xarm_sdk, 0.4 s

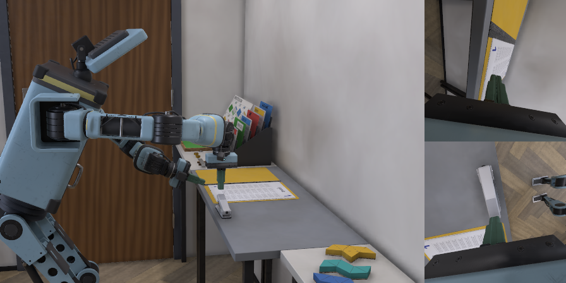R 593 -140 86, -1 0 -100, -100 -1 1, 0. L 553 59 45, 92 0 -40, 40 -1 92, 0. Base. Camera 246 -1896 641, 17 96 -21, 98 -18 1
right.set_servo_cartesian([593.3, -139.8, 86.0, 179.3, -0.2, -89.6])
right.set_gripper_position(0)
left.set_servo_cartesian([553.3, 59.0, 44.7, 113.5, -0.7, 89.8])
left.set_gripper_position(0)
base.move(0.0, 0.0, 0.0)

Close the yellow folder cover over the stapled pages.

right.set_servo_cartesian([593.2, -139.8, 85.8, 179.3, -0.3, -89.6])
right.set_gripper_position(3)
left.set_servo_cartesian([580.8, 142.2, 49.2, 129.1, -0.6, 90.1])
left.set_gripper_position(36)
base.move(0.0, -0.1, 0.0)
